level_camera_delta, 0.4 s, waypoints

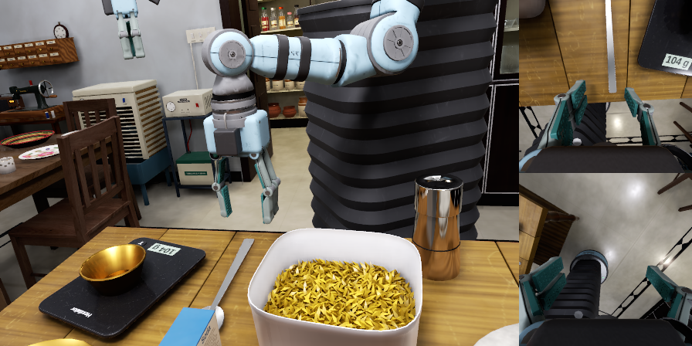R -303 35 982, 0 100 0, -26 0 97, 120. L -47 259 556, 0 100 1, -95 0 32, 62. Camera 341, -4 35 94, 99 11 0

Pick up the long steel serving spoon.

R501500500 L485506515499491500497
